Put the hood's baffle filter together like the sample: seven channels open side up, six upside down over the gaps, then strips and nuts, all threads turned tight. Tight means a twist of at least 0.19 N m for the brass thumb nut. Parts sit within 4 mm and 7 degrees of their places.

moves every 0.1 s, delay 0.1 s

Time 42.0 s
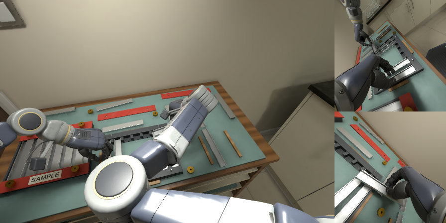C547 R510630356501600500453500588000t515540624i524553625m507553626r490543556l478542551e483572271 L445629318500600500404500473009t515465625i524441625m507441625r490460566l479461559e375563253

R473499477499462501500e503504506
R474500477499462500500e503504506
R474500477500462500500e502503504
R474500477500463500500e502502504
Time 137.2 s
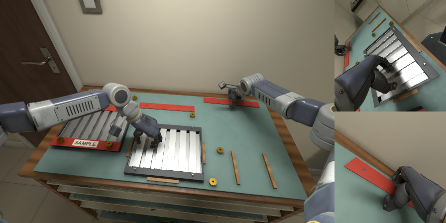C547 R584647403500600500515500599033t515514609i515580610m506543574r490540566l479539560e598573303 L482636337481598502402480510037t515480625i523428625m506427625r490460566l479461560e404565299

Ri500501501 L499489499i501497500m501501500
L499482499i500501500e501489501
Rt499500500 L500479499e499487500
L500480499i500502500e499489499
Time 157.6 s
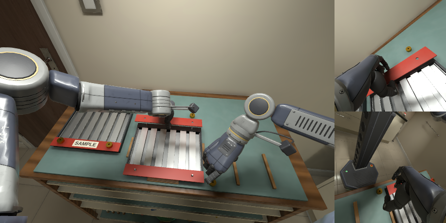C547 R540626301500600500421500438033t515513609i515580610m506543574r490540566l478539559e620567276 L505633361504600500488500401022t517479607i517429608m506455562r490457556l478458551e434545309

L499510498
R499499499 L500507499501500500500
L499505499
L499504499
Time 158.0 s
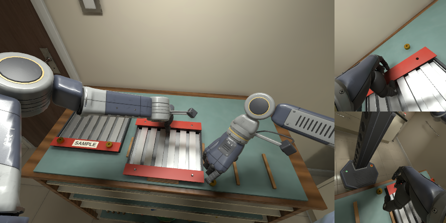C547 R540625301500600500421500438033t515513609i515580610m506543574r490540566l478539559e620567276 L505638360505600500488501401022t517479607i517429608m506455562r490457556l478458551e434548310

L499503499
L499502499
L499503498t499493498
hold
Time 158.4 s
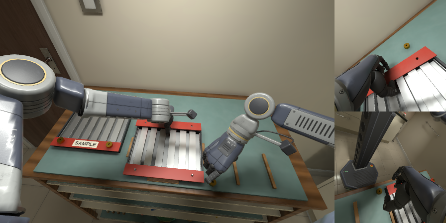C547 R540625302500600500421500438033t515513609i515580610m506543574r490540566l478539559e620567277 L505639361505600501488501401022t517479607i517429608m506455562r490457556l478458551e434549310

hold
L499501499
L499499499
L499498498
L499496498
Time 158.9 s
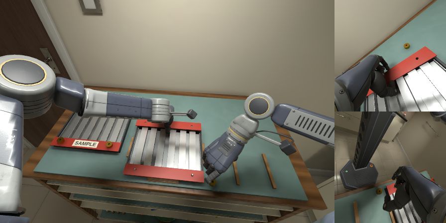C547 R540625302500600500421500438033t515513609i515580610m506543574r490540566l478539559e620567277 L505639361505600500488501401022t517479607i517429608m506455562r490457556l478458551e434549310

hold
hold
hold
hold
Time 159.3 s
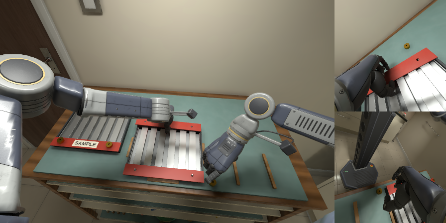C547 R540625302500600500421500438033t515513609i515580610m506543574r490540566l478539559e620567276 L505638360505600500488501401022t516479607i517429608m506455562r490457556l478458551e434548310

L500499499500499499500
L500500499
L499500499500499499500
L499500499500499499500
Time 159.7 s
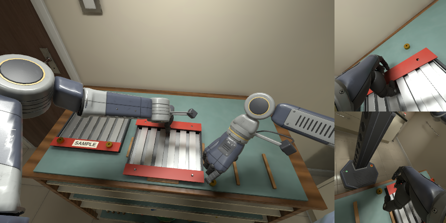C547 R540625302500600500421500438033t515513609i515580610m506543574r490540566l478539559e620567276 L505638360506600500489501401022t516479607i517429608m506455562r490457556l478458551e434549310

L499501499
L499502499
L499503499
L499504499
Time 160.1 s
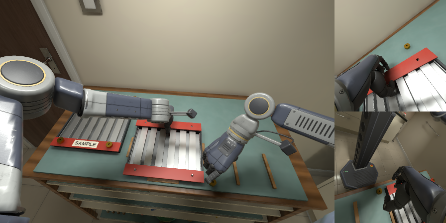C547 R540625302500600500421500438033t515513609i515580610m506543574r490540566l478539559e620567277 L505639360507600500490501400022t516479607i517429608m506455562r490457556l478458551e434549310

Le503501501
hold
hold
hold
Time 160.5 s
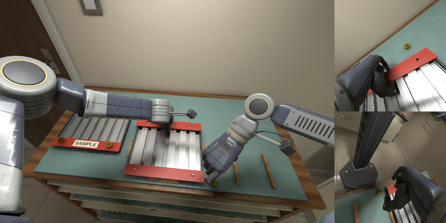C547 R540626302500600500421500438033t515513609i515580610m506543574r490540566l478539559e620567277 L505639361507600501490501400022t516479607i517429608m506455562r490457556l478458551e434550311

L499502498
L499500498
L499498499
L499497498
L499497498
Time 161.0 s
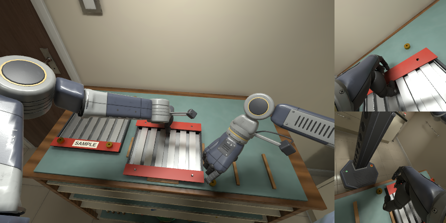C547 R540626302500600500421500438033t515513609i515580610m506543574r490540566l478539559e620567277 L505639360506600500490501400022t516479607i517429608m506455562r490457556l478458551e434549310

hold
hold
hold
L500499499500499499500
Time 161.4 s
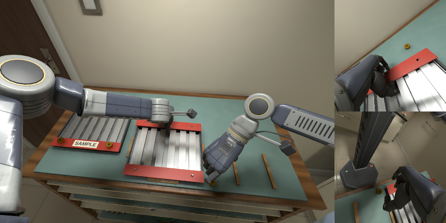C547 R540626302500600500421500438033t515513609i515580610m506543574r490540566l478539559e620567277 L505639360506600500490501400022t516479607i517429608m506455562r490457556l478458551e434549310

L500499499499499499500
hold
L499500499
L499501499
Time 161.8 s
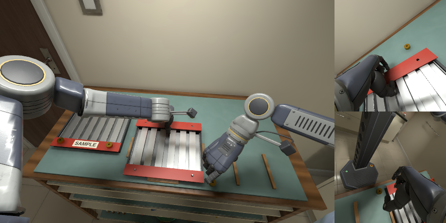C547 R540626302500600500421500438033t515513609i515580610m506543574r490540566l478539559e620567276 L505639360507600499491500400022t516479607i517429608m506455562r490457556l478458551e434549310

L499502499
L499502499
L499503499
hold
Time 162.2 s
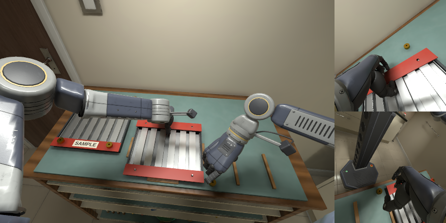C547 R540626302500600500421500438033t515513609i515580610m506543574r490540566l478539559e620567277 L506640360507600499491500400022t516479607i517429608m506455562r490457556l478458551e434550310

L498500499
hold
hold
L498502499t501492498i501508497
L498504499
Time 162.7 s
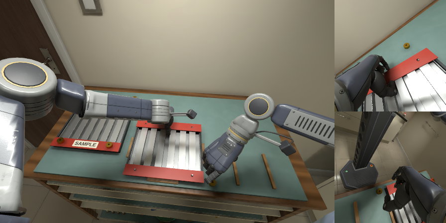C547 R540626302500600500421500438033t515513609i515580610m506543574r490540566l478539559e620567277 L505640360507600499491500400022t516479607i517429608m506455562r490457556l478458551e434550310

L498504499
L499503499
hold
L499500499
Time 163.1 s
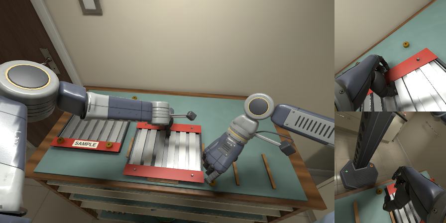C547 R540626302500600500421500438033t515513609i515580610m506543574r490540566l478539559e620567277 L505642360507600499491500400022t516479607i517429608m506455562r490457556l478458551e434552311

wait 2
Rt500500501i500501502m500500501
Rt501496507i501506509m499501512
Rt503488513i502516514m499510532
Rt500480512i506521511m499539546
Rt499480506i506513505m501559535
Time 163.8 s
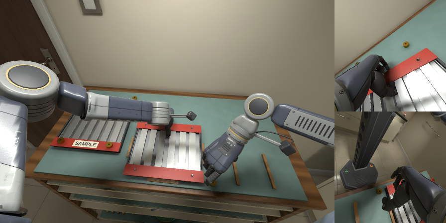C547 R540626302500600500421500438051t517504620i517594623m505548600r490540566l478539559e620567277 L506642360507600499491500400022t516479607i517429608m506455562r490457556l478458551e434552311

Rt499489501i503507500m501550515
Rt499495499i503503499
Rm500508499
hold
